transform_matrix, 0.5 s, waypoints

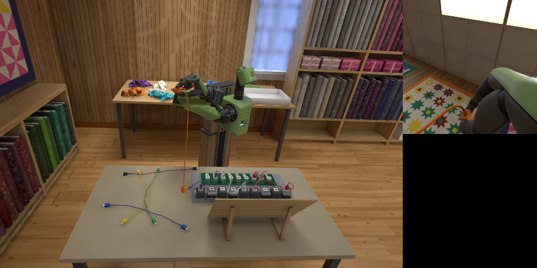R 323 -690 1504, -15 -98 -12, 19 -15 97, 5, tips 16 33 124, 16 61 125, 6 45 63, -11 43 55. Base. Camera 1056 -1219 1801, -65 59 -47, 64 76 6
matrix: 0.970 0.190 -0.150 0.323 -0.123 -0.146 -0.982 -0.690 -0.208 0.971 -0.118 1.504; gripper: 0.005; thumb: 0.016 0.033 0.124; index: 0.016 0.061 0.125; middle: 0.006 0.045 0.063; ring: -0.011 0.043 0.055
base: 0.000 0.000 0.000

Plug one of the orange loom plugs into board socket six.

matrix: 0.970 0.190 -0.150 0.323 -0.123 -0.145 -0.982 -0.690 -0.208 0.971 -0.117 1.504; gripper: 0.000; thumb: 0.018 0.044 0.121; index: 0.017 0.050 0.122; middle: 0.006 0.044 0.063
